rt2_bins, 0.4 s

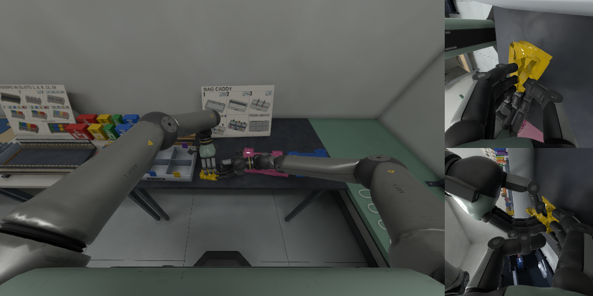R 532 30 832, 0 98 -21, 0 -21 -98, 18, tips 0 27 111, 23 64 147, 0 63 147, -23 63 147. L 538 56 788, -52 -13 -84, 85 -1 -53, 0, tips 0 11 145, 23 -11 147, 0 -7 146, -23 -10 147. Base. Head 0 49. Camera 134 -1 1431, 66 0 -75, 0 -100 0

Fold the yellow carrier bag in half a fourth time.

0 128 128 128 128 128 128 214 128 128 128 128 128 128 128 128 128 128 128 128 127 127 128 128 128 124 255 128 128 128 128 128 128 128 128 128 128 128 128 128 128 128 128 128
